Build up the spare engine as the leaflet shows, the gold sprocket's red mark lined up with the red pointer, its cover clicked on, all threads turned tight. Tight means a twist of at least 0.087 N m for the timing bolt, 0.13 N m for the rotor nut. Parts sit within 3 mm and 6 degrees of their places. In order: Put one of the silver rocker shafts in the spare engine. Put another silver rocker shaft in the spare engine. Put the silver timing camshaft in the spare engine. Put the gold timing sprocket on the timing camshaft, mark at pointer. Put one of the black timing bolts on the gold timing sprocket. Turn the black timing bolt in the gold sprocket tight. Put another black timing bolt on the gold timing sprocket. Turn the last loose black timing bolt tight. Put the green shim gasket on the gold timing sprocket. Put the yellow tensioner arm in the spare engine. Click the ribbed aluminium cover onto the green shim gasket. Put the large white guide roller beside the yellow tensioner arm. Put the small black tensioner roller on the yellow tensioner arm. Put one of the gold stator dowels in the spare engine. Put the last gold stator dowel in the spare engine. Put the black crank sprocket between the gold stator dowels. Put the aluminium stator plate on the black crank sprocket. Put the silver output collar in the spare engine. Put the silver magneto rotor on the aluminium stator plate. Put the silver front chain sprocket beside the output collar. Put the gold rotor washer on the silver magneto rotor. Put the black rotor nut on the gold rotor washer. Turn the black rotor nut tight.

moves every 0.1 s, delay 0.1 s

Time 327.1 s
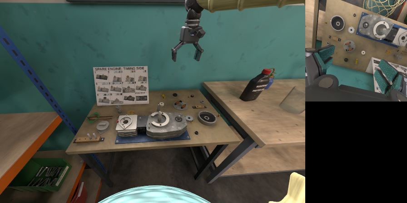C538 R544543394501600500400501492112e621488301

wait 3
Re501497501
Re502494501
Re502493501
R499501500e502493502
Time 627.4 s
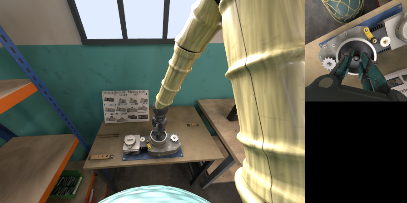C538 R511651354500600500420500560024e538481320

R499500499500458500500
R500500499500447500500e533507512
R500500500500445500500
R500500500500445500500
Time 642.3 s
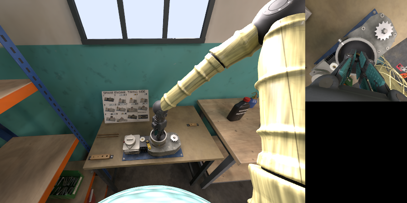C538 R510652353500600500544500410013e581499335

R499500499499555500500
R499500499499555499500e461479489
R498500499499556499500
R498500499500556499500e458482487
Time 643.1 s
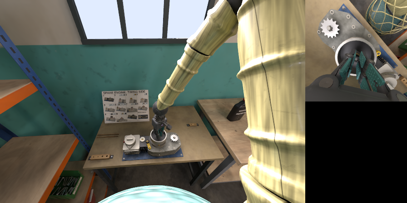C538 R510652353499600499406499466013e548484324

R498500499500555499500
R498500499499555500500
R498500499499555500500
R498500499500539500500
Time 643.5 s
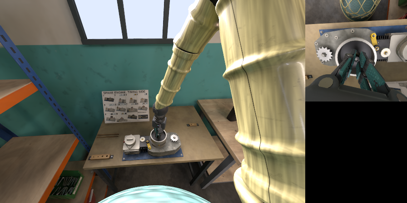C538 R510652353500600500411500546013e534481319

R498500499500516500500
hold
R498500499500500500500
hold
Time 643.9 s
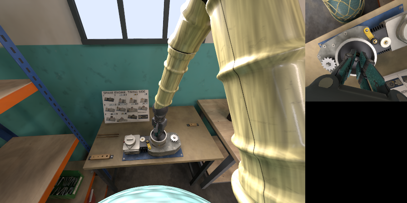C538 R510652353500600500419500559013e530481318

R499500500500500500500
hold
hold
hold
hold
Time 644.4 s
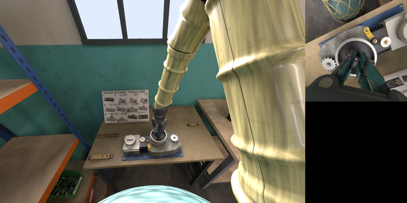C538 R511652354500600500420500560013e531481318

R500500500500500500500
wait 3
R500500500500500500511
hold
hold
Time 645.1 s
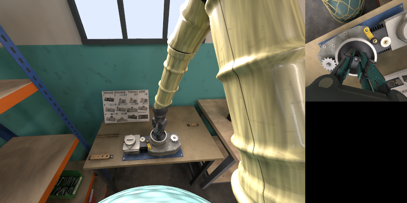C538 R511652354500600500420500560024e531481318

hold
R499500499500491500500
R498500499500469500500
R499500499500451500500
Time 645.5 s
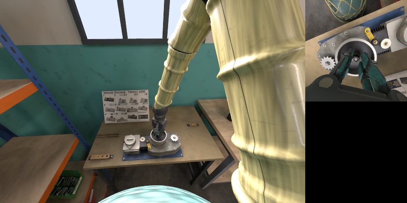C538 R510652353500600500409500542024e533481319

R500500500500445500500
R500499500500445500500e534506512
R500499500500445500500
R500500500500445500500
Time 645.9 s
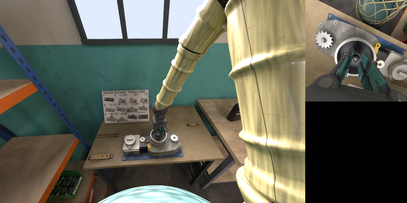C538 R510652353500600500408500461024e547484324

R500500500500445500500
R500500500500445500500e542514514
R500500500501445500500
R500500500501445501500e544520514
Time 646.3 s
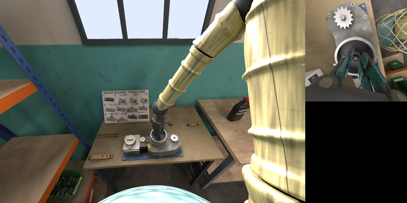C538 R510652353500600500468500405024e564489330

R500500499500445500500
R500500500500445500500
R500500500500445500500e535523511
R499500500500445500500
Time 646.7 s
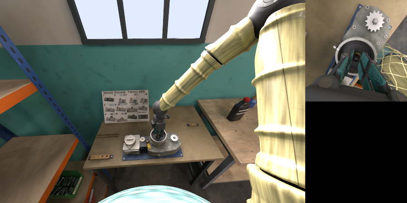C538 R510652353500600499549500413024e581499335

R500500500500446500500e528521508
R500500500500447500500
R500500499500448501500e523519506
R499500499501447501500
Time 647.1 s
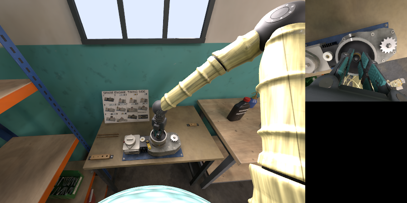C538 R510652353500600499597500475024e592508338

R500500500501447500500e518517505
R500500500500451500476
R500500500500469500500
hold
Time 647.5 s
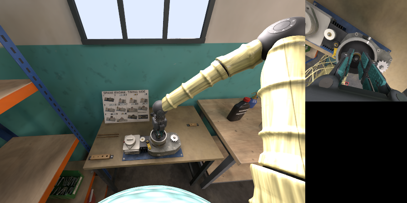C538 R510652353500600500592500540013e598514340

hold
R499500500500504500500
R499500500500522500500e495496499
R499500499500542500500
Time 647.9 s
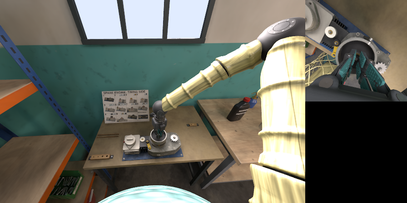C538 R510652353500600500596500528013e597513340

R499500499500551500500e485485496
R499500499499552500500
R499500499499553500500
R499500499500554500500e477481494
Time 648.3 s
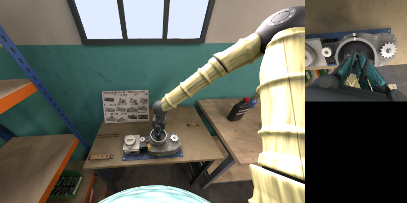C538 R510652353500600500588500453013e589506338

R499500499500555500500
R499500499499555500500
R499500499499556500500e468479491
R499500499499557499500
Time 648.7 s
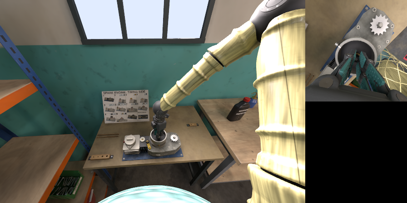C538 R510652353499600500524500403013e578497334

R499500499499557499500
R499500499499557500500e458480487
R499500499500558500500e457482486
R498500499500558499500
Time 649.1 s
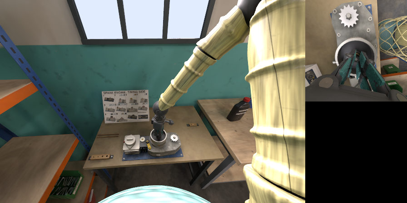C538 R510652353499600500441499419013e560488328

R498500499499557499500
R498500499499558500500
R498500499500552500500
R498500499500540500500
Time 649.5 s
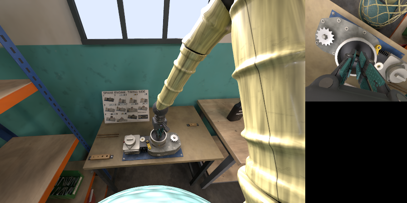C538 R510652353500600500401500490013e543483323

R498500499499531500500
R498500499499528500500e488499496
R498500499500522500500
R498500499500511500500
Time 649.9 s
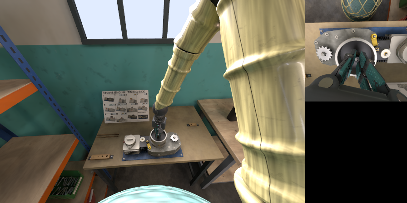C538 R510652353500600500405500531013e536482320

hold
hold
R500500500500500500500
hold
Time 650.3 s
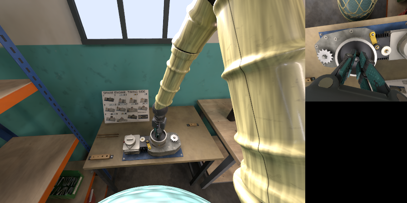C538 R510652353500600500406500534013e535482320

hold
hold
R500500500500500500515
hold
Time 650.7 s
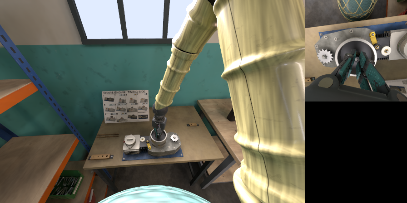C538 R510652353500600500406500533014e536482320

hold
hold
R499497500
R498487499
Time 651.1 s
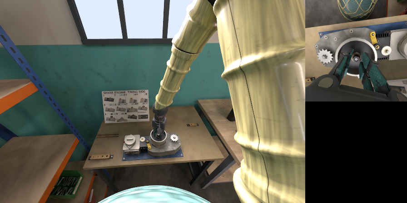C538 R510652353500600500406500534028e536481320

R498475499500496500500
R500464499500483500500
R501459500500471500500
R501461500500466500500
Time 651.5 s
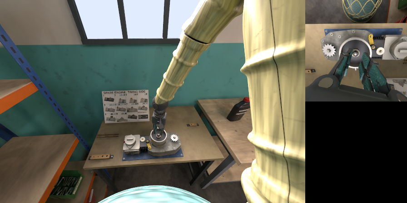C538 R510638353500600500401500511028e548474312

R500470500499469500500e548494491
R499484500499482500500e530500498
Re510501501
hold
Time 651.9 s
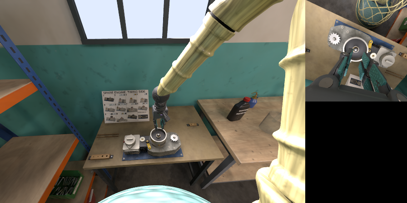C538 R510629353500600500402500482028e560472309

hold
hold
hold
R501501500
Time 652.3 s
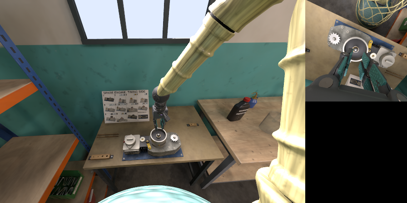C538 R510630353500600500402500482028e560472309

hold
hold
hold
hold
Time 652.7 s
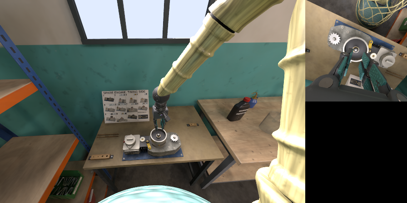C538 R510630353500600499402500482028e560472309

hold
hold
hold
hold
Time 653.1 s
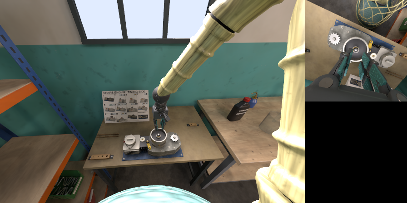C538 R510630353500600499402500482028e560472309

hold
hold
hold
hold
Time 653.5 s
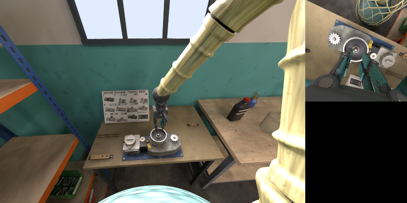C538 R510630353500600499402500482028e560472309

done
